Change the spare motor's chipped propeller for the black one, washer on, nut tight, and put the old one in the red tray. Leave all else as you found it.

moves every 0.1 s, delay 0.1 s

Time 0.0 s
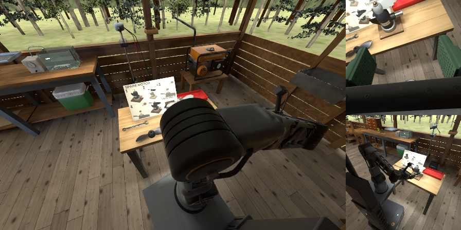C547 R578586337479544587598508519094e510537274 E470547

hold
B500500498
B501500494
B501500488
B502500482
B502500476
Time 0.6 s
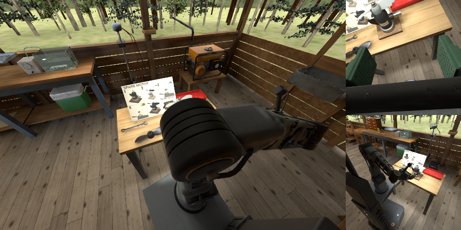C547 R578586337479544587598508519094e510537274 E470547

R500500500 B503500470
B503500464
B504500459
B504500455
B505500450
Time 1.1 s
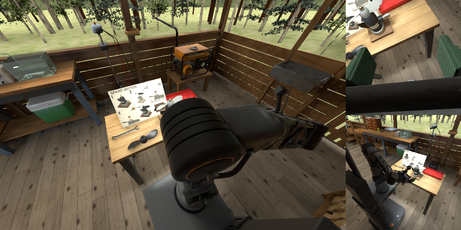C547 R578586337479544587598508519094e510537273 E470547

B505500445
R501500500 B506500440
B506500436
B507500432
B507500429
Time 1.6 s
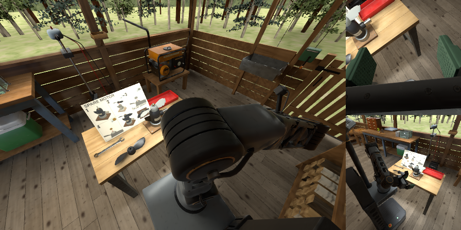C547 R578586337479544587598508519094e510537273 E470547

B507499425
B507499421
B508499420
B508499418
B508499416
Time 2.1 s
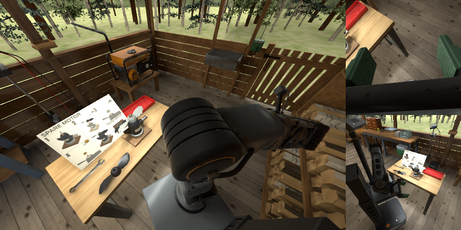C547 R578586337479544587598508519094e510537274 E470547

B508499414
B509499413
B509499413
R500500500 B508499414
B508499414
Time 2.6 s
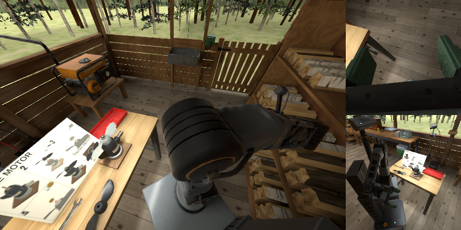C547 R578586337479544587598508519094e510537274 E470547

B508499414
B508499414
B508499417
B508499419
B508499422
